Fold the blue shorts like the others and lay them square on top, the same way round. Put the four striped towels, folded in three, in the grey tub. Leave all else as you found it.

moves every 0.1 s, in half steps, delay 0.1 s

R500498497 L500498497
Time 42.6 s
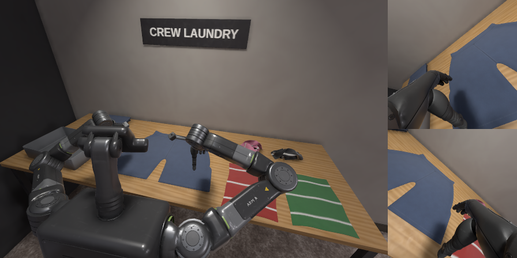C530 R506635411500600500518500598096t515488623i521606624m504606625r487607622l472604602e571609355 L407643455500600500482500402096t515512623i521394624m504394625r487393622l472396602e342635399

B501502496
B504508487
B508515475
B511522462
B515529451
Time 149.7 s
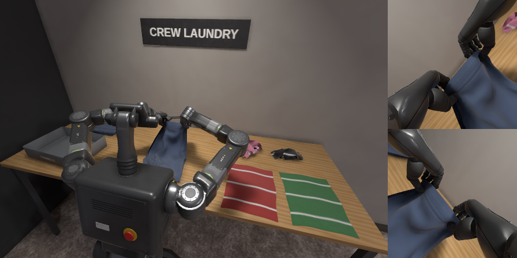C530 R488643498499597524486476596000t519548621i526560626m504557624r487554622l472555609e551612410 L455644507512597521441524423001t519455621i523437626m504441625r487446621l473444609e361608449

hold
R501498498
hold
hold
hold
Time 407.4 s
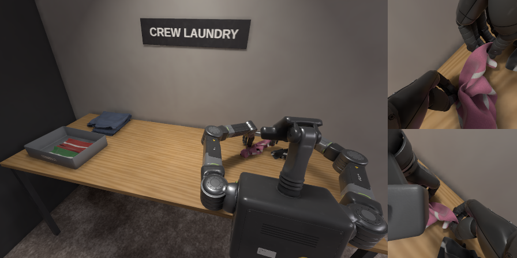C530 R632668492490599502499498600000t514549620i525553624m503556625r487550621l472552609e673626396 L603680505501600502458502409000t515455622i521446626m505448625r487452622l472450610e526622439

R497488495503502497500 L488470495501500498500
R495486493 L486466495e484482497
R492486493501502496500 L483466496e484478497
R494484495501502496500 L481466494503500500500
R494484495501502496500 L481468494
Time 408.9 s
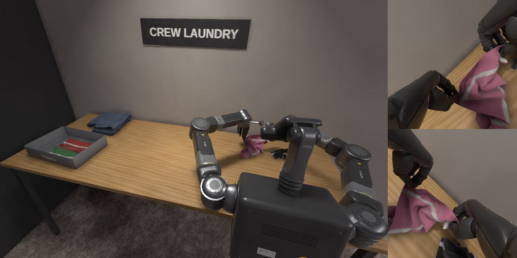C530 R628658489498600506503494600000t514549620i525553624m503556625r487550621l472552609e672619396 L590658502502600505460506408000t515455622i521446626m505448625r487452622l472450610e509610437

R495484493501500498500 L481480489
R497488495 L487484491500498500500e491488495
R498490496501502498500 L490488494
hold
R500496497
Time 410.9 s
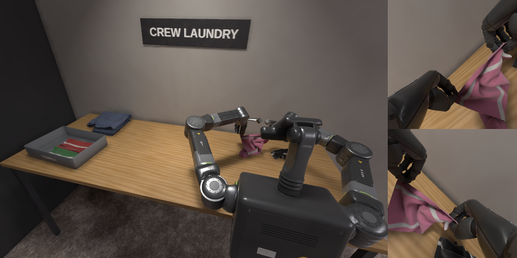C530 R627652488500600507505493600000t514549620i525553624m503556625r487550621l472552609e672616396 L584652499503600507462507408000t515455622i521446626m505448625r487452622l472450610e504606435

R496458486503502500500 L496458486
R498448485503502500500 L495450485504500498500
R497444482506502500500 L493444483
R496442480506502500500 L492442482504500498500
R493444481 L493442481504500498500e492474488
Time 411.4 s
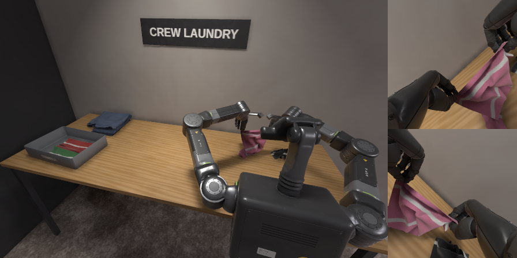C530 R627641485501599510506490599000t514549620i525553624m503556625r487550621l472552609e673610394 L583641496504600509462510408000t515455622i521446626m505448625r487452622l472450610e501602433

R493442481503502500500 L493444481504500498500e493470486
R494444479506502500500 L493442481504500498500e491476486
R494442479506502500500 L491442479504500498500
R496444478506504500500 L491444479504500498500
R493442478506504500500 L491444479506500500500
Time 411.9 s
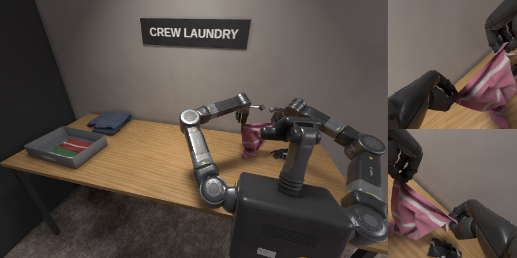C530 R625626480501599515508485599000t514549621i525553624m503556625r487550621l472552609e673604391 L581626491506599513462515409000t515455622i521446626m505448625r487452622l472450610e498596429

R494446476506502500500 L491444479506500500500
R493444478506502500500 L493444478505500497500
R494444476506502500500 L493444478505500497500
R491444476506502500500 L490446478504500498500e492478485
R493444475506502500500 L488444477506500500500e492476482
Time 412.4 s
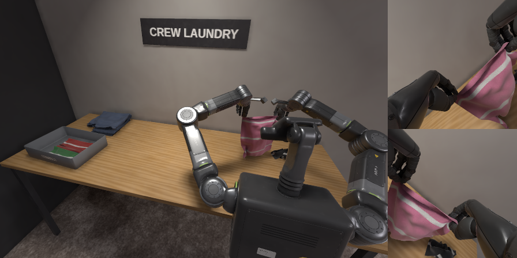C530 R623612475502598520510480597000t514549620i525553624m503556625r487550621l472552609e673597388 L579612487507598518463520409000t515455622i521446626m505448625r487452622l472450610e495591426

R493446475506502500500 L490444475507500498500e492480485
R491448474506502500500 L490448478505500497500e492486488
R491444474507502498500 L490446478505500497500e493482486
R490446472507502498500 L488446477507500498500
R490446472506504500500 L490444475507500498500
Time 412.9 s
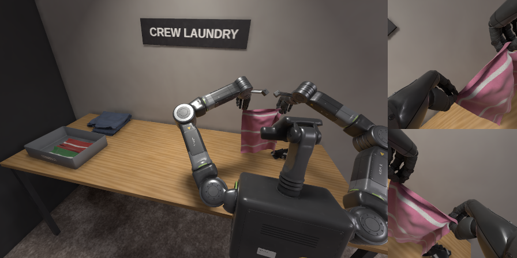C530 R621598469503597525512475596000t514549621i525553624m503556625r487550621l472552609e672590385 L576598481510597523463525411000t515455622i522446626m505448625r487452622l472450610e493586422

R491450474506504500500 L490450475505500497500
R493456478506502500500 L491456479504500498500
R495466482506500500500 L493468483504500498500
R496476486 L495474488
R498484490503502500500 L497482492503500500500
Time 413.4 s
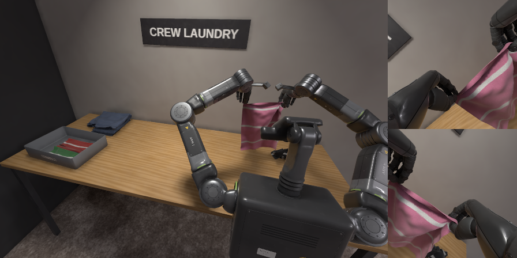C530 R619587464504595530513470594000t514549620i525553624m503556625r487550621l472552609e670584382 L574587477512595528464530412000t515455622i522446626m505448625r487452622l472450610e491583419

R500490494
hold
hold
hold
hold
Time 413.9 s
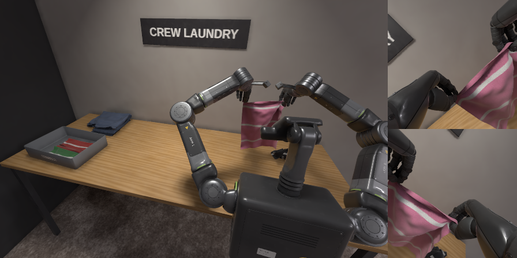C530 R618586463505595531514469594000t514549620i525553624m503556625r487550621l472552609e669583382 L573586476512595529464531412000t515455622i522446626m505448625r487452622l472450610e491582418

hold
L501500496
hold
L501498498
hold
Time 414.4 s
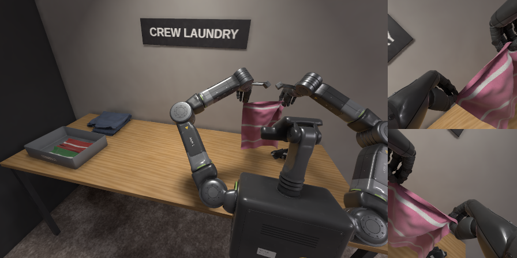C530 R618586463505595531514469594000t514549620i525553624m503556625r487550621l472552609e669583382 L573586476512595529464531412000t515455622i522446626m505448625r487452622l472450610e491582418

hold
hold
hold
hold
hold
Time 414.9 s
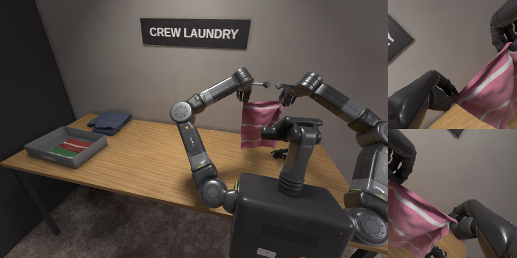C530 R618586463505595531514469594000t514549621i525553624m503556625r487550621l472552609e669583382 L573586476512595529464531412000t515455622i522446626m505448625r487452622l472450610e491582418

hold
hold
hold
hold
hold
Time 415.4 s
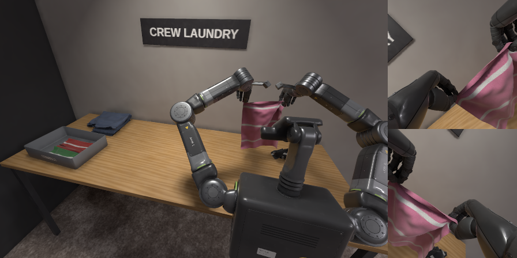C530 R618586463505595531514469594000t514549620i525553624m503556625r487550621l472552609e669583382 L573586476512595529464531412000t515455622i522446626m505448625r487452622l472450610e491582418

hold
hold
hold
hold
hold
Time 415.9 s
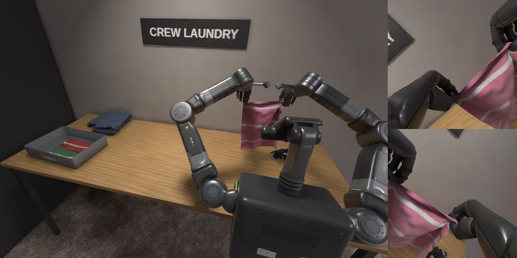C530 R618586463505595531514469594000t514549621i525553624m503556625r487550621l472552609e669583382 L573586476512595529464531412000t515455622i522446626m505448625r487452622l472450610e491582418

hold
B499503500
B497508500
B495514500
B493521500
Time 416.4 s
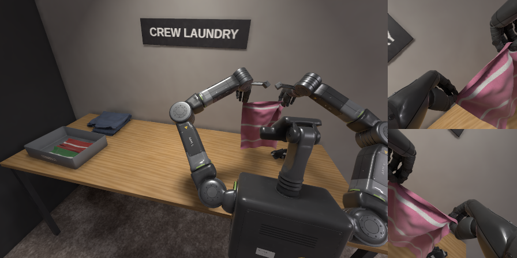C530 R617586463504595530514469594000t514549620i525553624m503556625r487550621l472552609e668583382 L572586476511595529464531412000t515455622i522446626m505448625r487452622l472450610e489582418

B492527500
B490533500
B487537500
B485542500
B484547500
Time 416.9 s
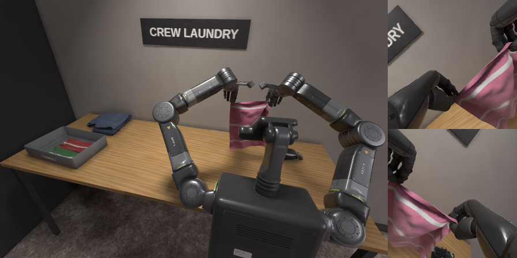C530 R598586463505595530514469594000t514549620i525553624m503556625r487550621l472552609e651583381 L553586476512595528464531412000t515455622i522446626m505448625r487452622l472450610e473582417

B483552500
B482556500
B481559500
B479562500
B478564500
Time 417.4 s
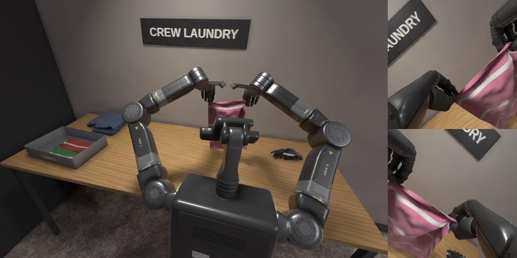C530 R566586461505595531514469594000t514549620i525553624m503556625r487550621l472552609e621583380 L521586474512595529464531412000t515455622i522446626m505448625r487452622l472450610e443582416

B478566500
B478567500
B478567500
B478569500
B478568500
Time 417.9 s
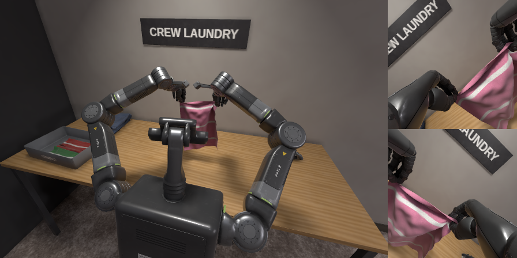C530 R528586459505595531514469594000t514549620i525553624m503556625r487550621l472552609e582583378 L483586472512595529464531412000t515455622i522446626m505448625r487452622l472450610e404582414

B477567500
B478564500
B479563500
B480560500
B481558500
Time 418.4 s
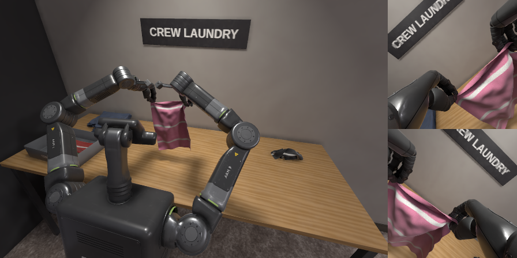C530 R490586457505595531514469594000t514549620i525553624m503556625r487550621l472552609e544583376 L445586470512595529464531412000t515455622i522446626m505448625r487452622l472450610e366582412

B483553500
B484549500
B485545500
B487539500
B489534500
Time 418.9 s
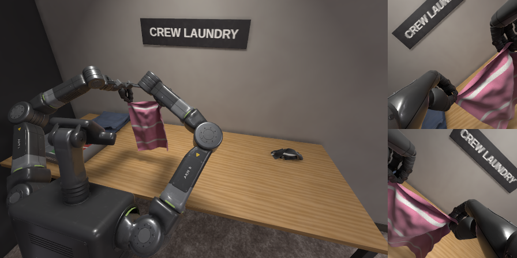C530 R460586456505595531514469594000t514549620i525553624m503556625r487550621l472552609e514583375 L415586469512595529464531412000t515455622i522446626m505448625r487452622l472450610e336582411

B490528500
B492523500
B495517500
B497511500
hold
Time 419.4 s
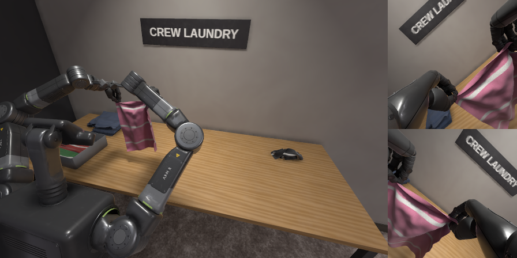C530 R447586456505595531514469594000t514549621i525553624m503556625r487550621l472552609e499583374 L402586468512595529464531412000t515455622i522446626m505448625r487452622l472450610e321582411

hold
hold
hold
hold
hold
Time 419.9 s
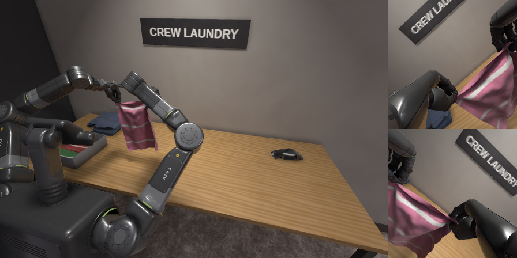C530 R447586456505595531514469594000t514549621i525553624m503556625r487550621l472552609e498583374 L402586469512595529464531412000t515455622i522446626m505448625r487452622l472450610e319582411

hold
hold
hold
hold
hold
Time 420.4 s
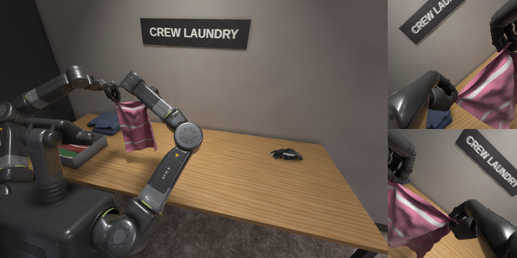C530 R447586456505595531514469594000t514549621i525553624m503556625r487550621l472552609e497583374 L402586469512595529464531412000t515455622i522446626m505448625r487452622l472450610e319582410

hold
hold
hold
hold
hold
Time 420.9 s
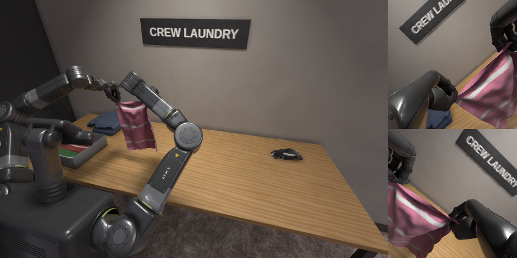C530 R447586456505595531514469594000t514549620i525553624m503556625r487550621l472552609e497583374 L402586469512595529464531412000t515455622i522446626m505448625r487452622l472450610e319582410

hold
hold
hold
hold
hold
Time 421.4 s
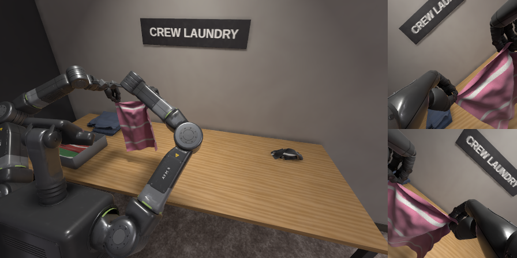C530 R447586456505595531514469594000t514549621i525553624m503556625r487550621l472552609e497583374 L402586469512595529464531412000t515455622i522446626m505448625r487452622l472450610e319582410

hold
hold
hold
hold
hold
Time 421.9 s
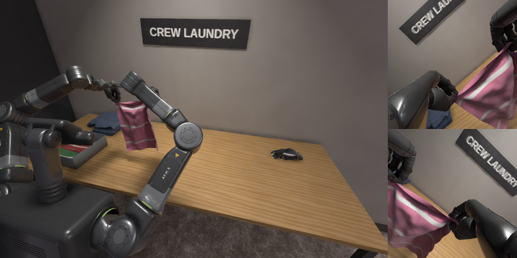C530 R447586456505595531514469594000t514549620i525553624m503556625r487550621l472552609e497583374 L402586469512595529464531412000t515455622i522446626m505448625r487452622l472450610e319582410

hold
hold
hold
hold
hold
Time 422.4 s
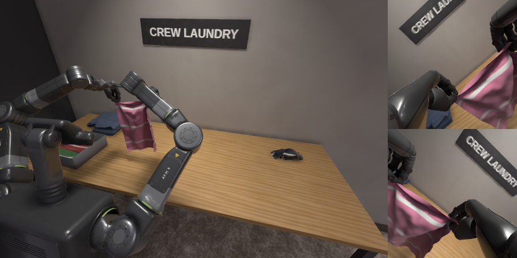C530 R447586456505595531514469594000t514549621i525553624m503556625r487550621l472552609e497583374 L402586469512595529464531412000t515455622i522446626m505448625r487452622l472450610e319582410

hold
hold
hold
hold
hold
hold
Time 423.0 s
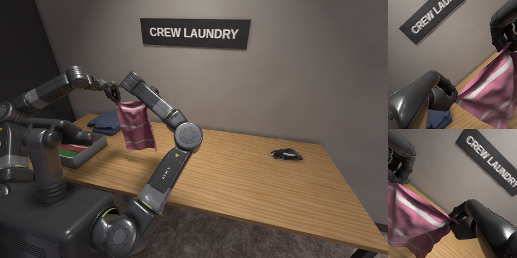C530 R447586456505595531514469594000t514549621i525553624m503556625r487550621l472552609e497583374 L402586469512595529464531412000t515455622i522446626m505448625r487452622l472450610e319582410

hold
hold
hold
hold
hold
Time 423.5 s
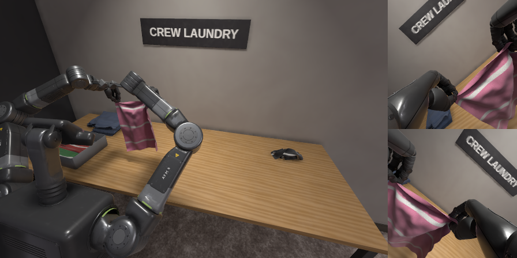C530 R447586456505595531514469594000t514549620i525553624m503556625r487550621l472552609e497583374 L402586469512595529464531412000t515455622i522446626m505448625r487452622l472450610e319582410

hold
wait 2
R506498502 L506498502
R513500509 L511498509
R521502516 L518498516
R527504521 L523500520503500500500
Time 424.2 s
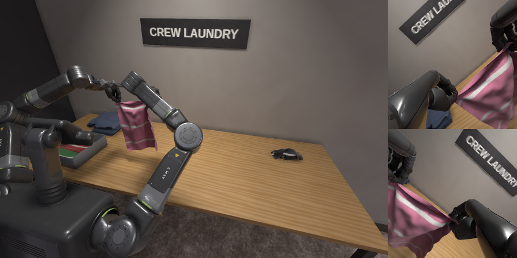C530 R448586457505595531514469594000t514549620i525553624m503556625r487550621l472552609e498583374 L403586470512595529464531412000t515455622i522446626m505448625r487452622l472450610e320582411

R534506527503500500500 L527500526
R539508534 L529500533
R539508537504500501500 L532502536503498500500
R538510536 L531504538504498498500
R537512537504502498500 L528504538
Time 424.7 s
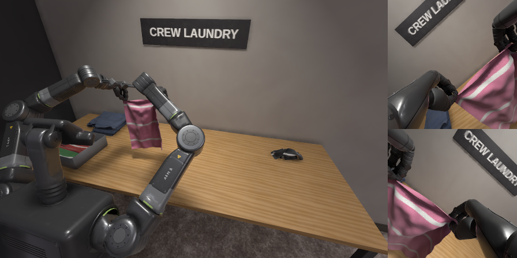C530 R456588465505595532514468594000t514549620i525553624m503556625r487550621l472552609e500587376 L410587478512595530464532412000t515455622i522446626m505448625r487452622l472450610e329582414

R534512537504502498500 L525506538504500498500e535504512
R531512538 L522506538e533504510
R530512539504500501500 L521506540504500498500e536506513
R525512541506500500500 L520506541504498498500
R523516541506500500500 L516510543504498498500
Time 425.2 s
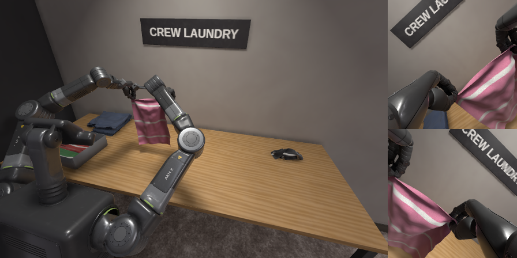C530 R465592476505594534514466593000t514549621i525553624m503556625r487550621l472552609e500591378 L417588488513594532464535413000t515455622i522446626m505448625r487452622l472450610e338583417

R520516541 L513508543504500498500
R519514543504500501500 L512510545504500498500
R516514549506500500500 L510510549507500498500
R516518551507500498500 L509512553507500498500
R516518554507502498500 L510514556507498498500
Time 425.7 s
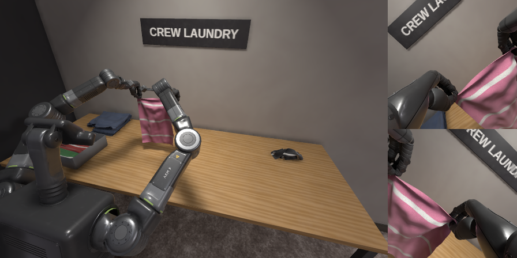C530 R470597488505593537514462592000t514549621i525553624m503556625r487550621l472552609e496595383 L422592501514593535465538414000t515455622i522446626m505448625r487452622l472450610e347587421

R518520555508502499500 L512516556507498498500
R515522550508500499500 L511520552507500498500
R513524543 L509520545505500497500
R509524529506500500500 L504524532
R505528515 L500526516e509514505
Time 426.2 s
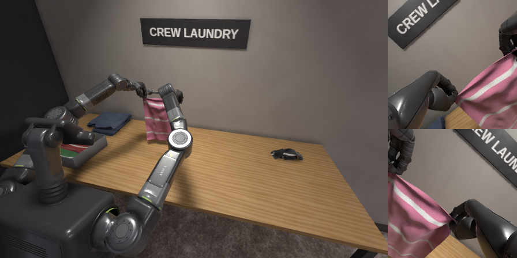C530 R473603502506591542513458590000t514549621i525553624m503556625r487550621l472552609e488599389 L426597515516591539466542416000t515455622i522446626m505448625r487452622l472450610e358593423

R501534496499502502500 L494532498e481508507
R497538482496502502500 L492536482497500503500
R492542469493500502500 L488542471492500503500
R493548465490500502500 L486546467489498504500
R493542465490500502500 L488544465492500503500
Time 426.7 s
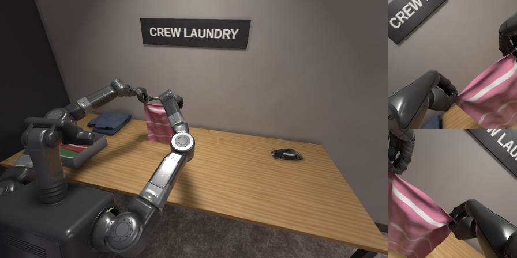C530 R473613501506591540514459590000t514549621i525553624m503556625r487550621l472552609e493603389 L425606514515592537465540415000t515455622i522446626m505448625r487452622l472450610e353595425

R493538465490500502500 L488540465492500503500
R492536464490500502500 L486538464490500505500
R492536461490500502500 L486536461490500505500
R492534461490500502500 L486534458492500503500
R492532461490500502500 L486532458492498503500e471500496
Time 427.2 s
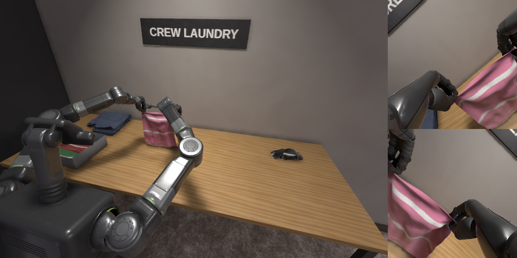C530 R471623493505594533514467593000t514549620i525553624m503556625r487550621l472552609e500607386 L423617505512595530464533412000t515455622i522446626m505448625r487452622l472450610e344597426

R490530460490500502500 L486532458492498503500
R490532460490500502500 L486532458492500503500
R492532461490500502500 L486534458490500502500
R492532461492500503500 L486534458490500502500
R492532461493500502500 L486534458492500503500
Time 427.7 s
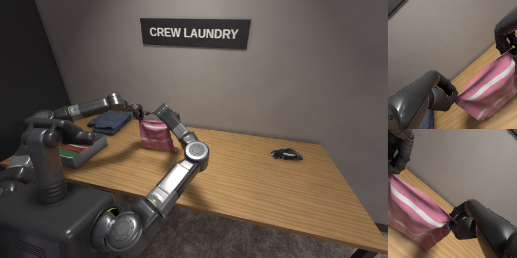C530 R468632483504597525514475596000t514549620i525553624m503556625r487550621l472552609e506609382 L420626495510597524464526410000t515455622i522446626m505448625r487452622l472450610e337598425

R492532461492502501500 L486534458493500505500
R492532461492500501500 L486536458492500503500
R492532461490500502500 L486536461492500503500e483506498
R492532461492500503500 L486534461492500503500e484502497
R492530461493500502500 L486532458493500505500
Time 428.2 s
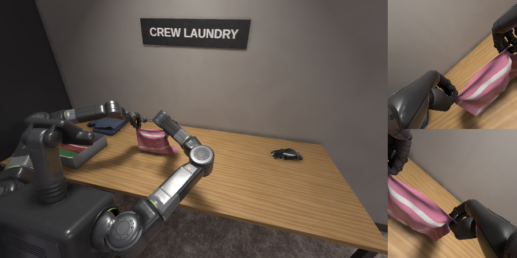C530 R466641474503598518515481597000t514549620i525553624m503556625r487550621l472552609e510611379 L418636485507598517463519409000t515455622i522446626m505448625r487452622l472450610e331600425

R493532459493500502500 L486534458493500505500
R492530461493502502500 L486534458493498502500
R492532461493502502500 L486534458493498502500
R492532461494500500500 L486536458495500503500
R492530461494500500500 L487536460495500503500
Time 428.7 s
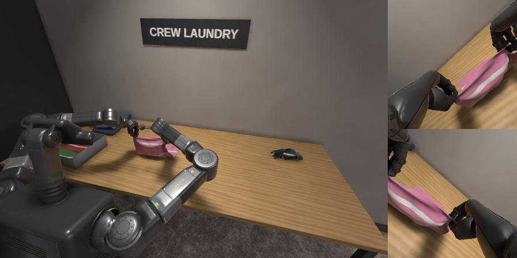C530 R463650464502599513515487598000t514549620i525553624m503556625r487550621l472552609e514614377 L415645474505599512463513408000t515455622i522446626m505448625r487452622l472450610e326602424

R493530462 L486536458
R492532464496500502500 L485536460496500502500e484506497
R492532464496500502500 L485536460
R493530462 L487536460496500502500
R493530462497502500500 L487536460
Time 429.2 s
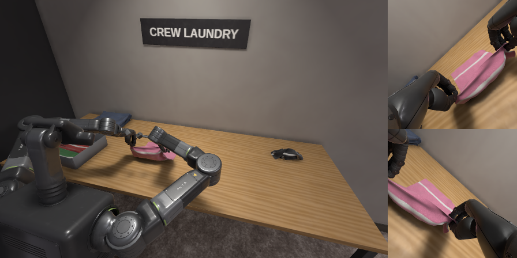C530 R461659455501600509515491598000t514549620i525553624m503556625r487550621l472552609e517618374 L412655465504600509463510408000t515455622i522446626m505448625r487452622l472450610e322604423

R492532464 L486536458
R492532464497500500500 L486538458497500503500
R493530462497500500500 L485536460
R493528462497500500500 L485534460496498502500
R493528462497500500500 L486536458e494512500
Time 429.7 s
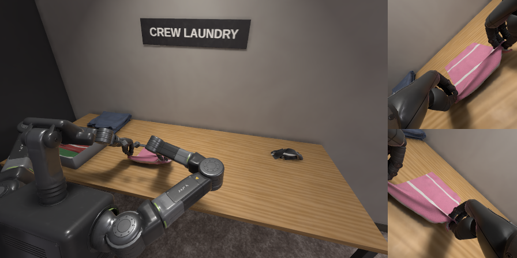C530 R458667446501600507515493599000t514550620i525553624m503556625r487550621l472552609e519621372 L410664455503600507462508408000t515455622i522446626m505448625r487452622l472450610e320608424

R493528462496502502500 L486536458e494510500
R493526462496502502500 L484534457497500503500e494510500
R492524461 L486534456496500502500e494510500
R491518458497500500500 L484528454496500502500e493508499
R491516455 L484522451m500509495r500501500l501501500e493508499
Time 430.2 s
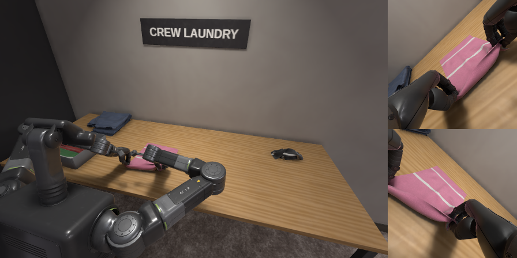C530 R456674437500600505515495599000t514550620i525553624m503556625r487550621l472552609e521624370 L407674444502600504463505407000t516450620i522447626m505447625r487452622l472450610e319611424

R491510458 L484514454e493506499
R493506459 L485510460e498504499
R496504468 L488504468e498502499
R497500476 L491500476e497506500
R499498486 L493498486e497504500
